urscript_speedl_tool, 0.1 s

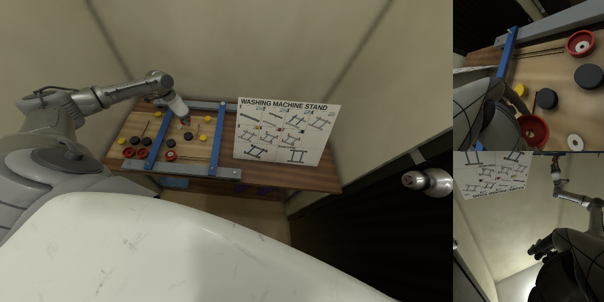R 282 526 -152, 49 -82 28, -60 -9 80, 104, tips 9 -10 133, 25 112 135, 7 113 135, -11 113 131. L -222 628 583, 0 93 36, -70 -26 67, 33, tips 13 -17 134, 17 -83 135, 7 -48 67, -11 -47 60. Base. Camera 718, 0 85 53, 100 0 0

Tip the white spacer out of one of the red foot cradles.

speedl(in_tool([0.000, 0.000, 0.000, 0.00, 0.00, 0.00]), a=5) # right
rq_move(0) # right
set_thumb([0.000, 0.000, 0.000]) # right
set_index([0.000, 0.000, 0.000]) # right
set_middle([0.000, 0.000, 0.000]) # right
set_ring([0.000, 0.000, 0.000]) # right
speedl(in_tool([0.078, -0.109, -0.095, 0.35, 1.21, -0.04]), a=5) # left
rq_move(212) # left
set_thumb([0.000, -0.010, -0.011]) # left
set_index([-0.004, 0.019, -0.008]) # left
set_middle([0.000, 0.000, 0.000]) # left
set_ring([0.000, 0.000, 0.000]) # left
set_base([0.000, 0.000, 0.00])
